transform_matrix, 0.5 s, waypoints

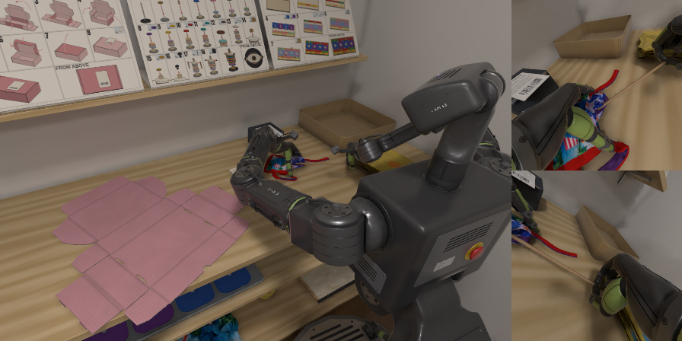R 497 -210 793, 25 -15 -96, 83 -47 29, 0, tips 18 37 107, 19 52 108, 6 45 63, -10 43 56, -22 42 51. L 601 -34 765, -27 -32 -91, -70 71 -4, 96, tips 16 10 124, 22 -116 120, 0 -112 122, -16 -134 108, -36 -120 89. Base. Camera -291 546 1466, 75 -34 -57, -40 -91 2
right matrix: 0.491 0.834 0.252 0.497 0.871 -0.467 -0.150 -0.210 -0.008 0.293 -0.956 0.793; gripper: 0.000; thumb: 0.018 0.037 0.107; index: 0.019 0.052 0.108; middle: 0.006 0.045 0.063; ring: -0.010 0.043 0.056; little: -0.022 0.042 0.051
left matrix: -0.661 -0.699 -0.274 0.601 -0.622 0.714 -0.322 -0.034 0.421 -0.043 -0.906 0.765; gripper: 0.096; thumb: 0.016 0.010 0.124; index: 0.022 -0.116 0.120; middle: 0.000 -0.112 0.122; ring: -0.016 -0.134 0.108; little: -0.036 -0.120 0.089
base: 0.000 0.000 0.000

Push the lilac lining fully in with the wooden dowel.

right matrix: 0.493 0.833 0.250 0.498 0.870 -0.470 -0.148 -0.208 -0.006 0.291 -0.957 0.793; thumb: 0.017 0.049 0.102; index: 0.022 0.037 0.095; middle: 0.006 0.044 0.063; little: -0.021 0.041 0.051
left matrix: -0.652 -0.705 -0.281 0.602 -0.631 0.709 -0.314 -0.031 0.421 -0.027 -0.907 0.757; gripper: 0.093; thumb: 0.015 0.009 0.123; index: 0.023 -0.116 0.119; middle: 0.008 -0.103 0.129; ring: -0.015 -0.134 0.108; little: -0.036 -0.120 0.088
base: 0.000 0.000 0.001
